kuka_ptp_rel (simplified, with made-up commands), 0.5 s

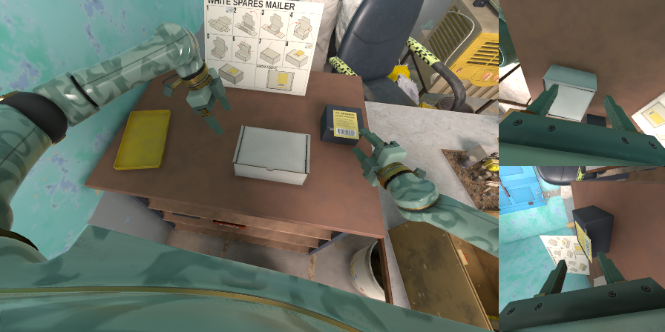R joints 46 56 -79 103 -39 -31 29, 550 -211 108, 88 40 -27, -24 -11 -96, 58. L joints 64 42 -61 89 112 -97 -17, 515 186 145, 1 -37 -93, 100 6 -1, 84. Torso joints 362. Base. Head 13 59. Camera 123 15 583, 50 12 -86, 23 -97 0

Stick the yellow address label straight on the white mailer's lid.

R: PTP_REL {A1 -7.09, A2 -3.61, A3 7.20, A4 -5.41, A5 -16.26, A6 2.19, A7 9.91}
L: PTP_REL {A1 0.16, A2 0.06, A3 0.12, A4 -0.04, A5 0.25, A6 -0.05, A7 -0.10}
SET_torso({t1 -1.0})
